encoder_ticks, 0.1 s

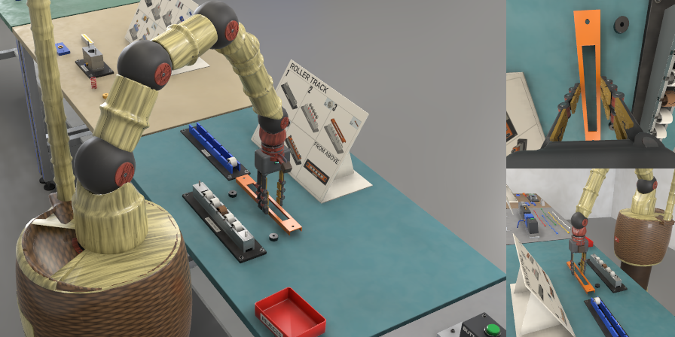R joints -27 37 37 78 0 28 -68, 562 276 38, -1 0 -100, -99 -10 1, 41. Torso joints 382. Camera -253 -1412 1372, 34 77 -55, 91 -41 0
1737,2470,2465,2937,2046,2368,1272,41,382

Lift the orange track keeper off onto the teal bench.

1737,2482,2468,2930,2047,2358,1270,29,382
